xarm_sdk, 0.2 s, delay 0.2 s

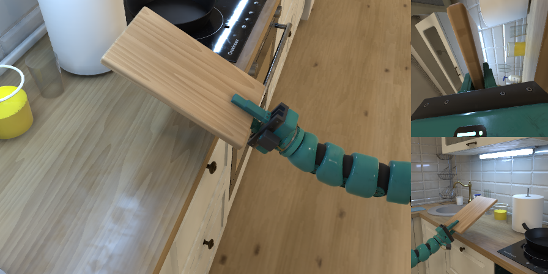R 664 -291 97, 88 1 47, 47 0 -88, 18. Camera 513 331 688, 22 -64 -73, -94 -33 0
arm.set_servo_cartesian([664.5, -290.5, 97.2, -62.1, 0.0, -89.6])
arm.set_gripper_position(139)

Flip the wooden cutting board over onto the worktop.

arm.set_servo_cartesian([676.6, -308.6, 50.3, -77.8, 0.1, -89.8])
arm.set_gripper_position(3)
